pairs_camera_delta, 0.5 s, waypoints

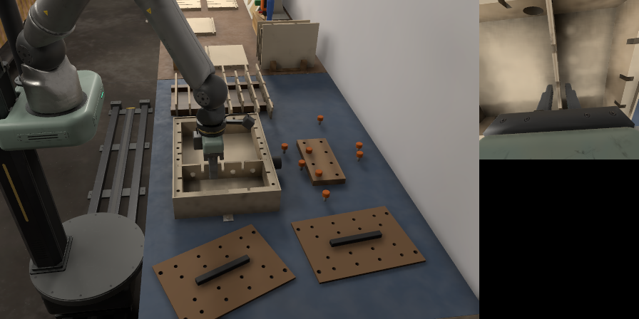R -67 28 1053, -1 80 60, 12 60 -79, 24. Base. Camera 1458, 1 -80 -60

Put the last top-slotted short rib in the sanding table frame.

position x=+5 y=-69 z=-19 rotation rx=+0.0 ry=-4.5 rz=-3.7 | base forward=+0 left=+1 turn_left=+0.0
